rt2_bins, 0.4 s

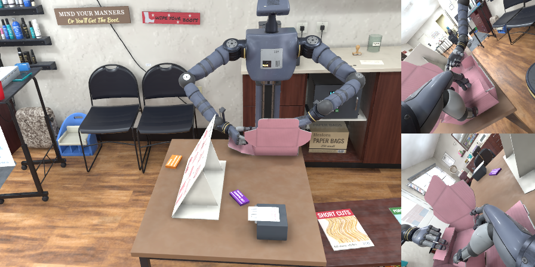R 544 -110 885, 2 100 -7, 99 -3 -13, 72, tips 15 -12 123, 15 106 124, 6 43 74, -10 40 67, -21 39 60. L 523 88 865, 0 -19 -98, 4 98 -19, 50, tips 15 -14 125, 24 -80 125, 6 -79 125, -10 -41 66, -21 -39 60. Base. Camera 2164 -158 1828, -86 -12 -49, -10 99 -6

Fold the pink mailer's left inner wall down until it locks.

0 123 130 123 129 135 128 64 128 128 128 128 128 128 128 128 128 128 128 128 128 128 128 128 128 128 128 128 128 125 128 128 128 128 128 128 128 128 128 128 128 128 128 128 128 128 128 128
